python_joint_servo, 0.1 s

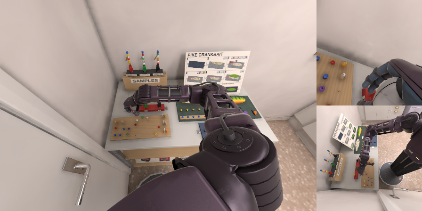R joints 47 49 -67 110 43 -56 30, 487 -122 127, 0 0 -100, 86 51 0, 20, tips 13 23 105, 20 55 105, 5 55 105, -8 34 55, -18 33 49. Torso joints 808. Base. Head -34 54. Camera 112 -44 669, 49 -33 -81, -56 -83 0
arm.servo_j([0.819, 0.860, -1.166, 1.918, 0.750, -0.972, 0.532])
arm.gripper.move(0.020)
arm.move_thumb(0.013, 0.023, 0.105)
arm.move_index(0.020, 0.055, 0.105)
arm.move_middle(0.005, 0.055, 0.105)
arm.move_ring(-0.008, 0.034, 0.055)
arm.move_little(-0.018, 0.033, 0.049)
torso.move(0.808)
base.move(0.000, 0.000, 0.000)
head.move(-0.592, 0.942)

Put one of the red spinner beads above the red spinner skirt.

arm.servo_j([0.710, 0.835, -1.187, 1.883, 0.626, -0.896, 0.568])
arm.move_ring(-0.008, 0.033, 0.056)
arm.move_little(-0.018, 0.033, 0.050)
